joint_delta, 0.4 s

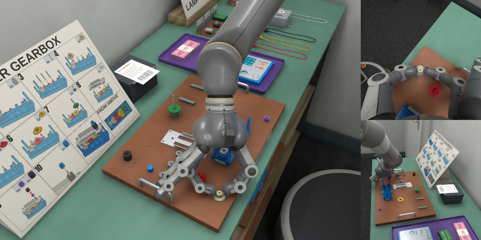R joints -18 44 42 105 8 40 -21, 296 545 36, -40 47 -79, 72 69 6, 13, tips 0 -19 158, 30 124 157, 0 17 160, -30 125 157. Torso joints 674. Camera 82 857 624, 51 -50 -70, -73 -68 -5

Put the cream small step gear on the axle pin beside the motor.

R500500500500500500500487t500507500i500500500m500492500r500499501
